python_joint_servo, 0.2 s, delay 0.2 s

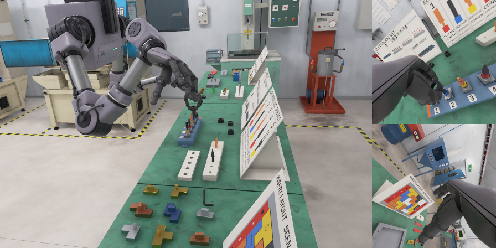R joints 25 32 122 -7 -104 -1, 483 -506 443, 2 -58 -82, 96 -23 19, 96, tips 15 -12 123, 26 105 124, 5 106 125, -16 106 122, -40 102 103. L joints -19 14 125 3 -70 16, 374 329 128, 0 0 -100, -99 -13 0, 24, tips 15 -25 124, 22 -64 125, 5 -65 125, -12 -43 56, -28 -40 51. Torso joints 613. Base. Camera 670 -1210 666, -20 90 -38, 98 19 -6
right.servo_j([0.439, 0.559, 2.129, -0.116, -1.811, -0.026])
right.gripper.move(0.096)
right.move_thumb(0.015, -0.012, 0.123)
right.move_index(0.026, 0.105, 0.124)
right.move_middle(0.005, 0.106, 0.125)
right.move_ring(-0.016, 0.106, 0.122)
right.move_little(-0.040, 0.102, 0.103)
left.servo_j([-0.334, 0.240, 2.186, 0.055, -1.216, 0.285])
left.gripper.move(0.024)
left.move_thumb(0.015, -0.025, 0.124)
left.move_index(0.022, -0.064, 0.125)
left.move_middle(0.005, -0.065, 0.125)
left.move_ring(-0.012, -0.043, 0.056)
left.move_little(-0.028, -0.040, 0.051)
torso.move(0.613)
base.move(0.000, 0.000, 0.000)

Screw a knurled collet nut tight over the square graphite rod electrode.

left.servo_j([-0.340, 0.223, 2.138, 0.044, -1.162, 0.273])
left.gripper.move(0.010)
left.move_thumb(0.016, -0.046, 0.118)
left.move_index(0.021, -0.052, 0.121)
left.move_middle(0.005, -0.056, 0.122)
left.move_ring(-0.012, -0.042, 0.056)
left.move_little(-0.027, -0.039, 0.051)
